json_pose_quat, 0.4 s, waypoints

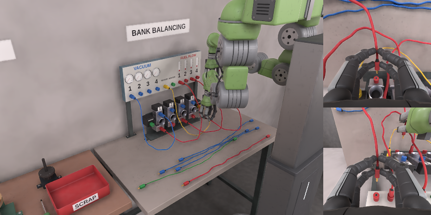R 561 -218 1056, 0 0 -100, -3 100 0, 1, tips 19 -7 148, 18 10 148, -18 11 146, -18 -12 146. L 455 -92 885, 0 0 -100, 1 100 0, 1, tips 19 7 147, 18 -10 148, -18 -11 146, -18 12 146. Base. Camera -442 889 1590, 73 -52 -43, -59 -81 -3
{"right": {"position": [0.561, -0.218, 1.056], "rotation": [0.002, 0.015, -1.000, 0.000], "gripper": 0.001, "thumb": [0.019, -0.007, 0.148], "index": [0.018, 0.010, 0.148], "middle": [-0.018, 0.011, 0.146], "ring": [-0.018, -0.012, 0.146]}, "left": {"position": [0.455, -0.092, 0.885], "rotation": [0.002, 0.006, 1.000, -0.002], "gripper": 0.001, "thumb": [0.019, 0.007, 0.147], "index": [0.018, -0.010, 0.148], "middle": [-0.018, -0.011, 0.146], "ring": [-0.018, 0.012, 0.146]}, "base": [0.000, 0.000, 0.000]}

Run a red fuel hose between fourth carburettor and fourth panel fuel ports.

{"right": {"position": [0.567, -0.218, 1.056], "gripper": 0.000, "thumb": [0.018, 0.025, 0.128], "index": [0.018, -0.032, 0.118], "middle": [-0.018, -0.027, 0.122], "ring": [-0.018, 0.025, 0.122]}, "left": {"position": [0.460, -0.092, 0.880], "gripper": 0.000, "thumb": [0.019, -0.022, 0.129], "index": [0.018, 0.031, 0.118], "middle": [-0.018, 0.027, 0.121], "ring": [-0.018, -0.025, 0.121]}}
